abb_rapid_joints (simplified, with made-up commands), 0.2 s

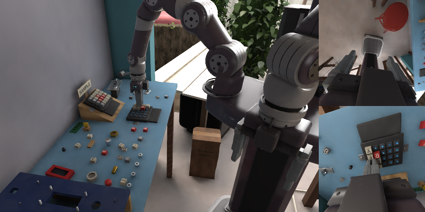R joints 83 42 17 101 0 20 156, 108 -573 46, 0 0 -100, 86 50 0, 4. L joints -26 3 14 119 0 44 26, 331 57 250, 0 0 -100, 0 -100 0, 94. Torso joints 740. Base. Camera 690 123 585, -61 -59 -53, -69 72 -1
T_ROB_R: MoveAbsJ [83.0,42.5,16.8,100.5,0.5,20.3,156.4], v10, fine, tool0;
T_ROB_R: g_MoveTo 4.3;
T_ROB_L: MoveAbsJ [-26.0,3.1,13.9,118.8,0.0,44.3,26.0], v10, fine, tool0;
T_ROB_L: g_MoveTo 94.0;
Set_torso [740.1];
Set_base [0.0,0.0,0.0];

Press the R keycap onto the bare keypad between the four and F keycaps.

T_ROB_R: MoveAbsJ [82.9,44.0,17.2,99.6,0.5,19.6,156.9], v30, fine, tool0;
T_ROB_R: g_MoveTo 7.2;
T_ROB_L: MoveAbsJ [-26.2,3.3,13.8,118.6,-0.1,44.5,26.3], v10, fine, tool0;
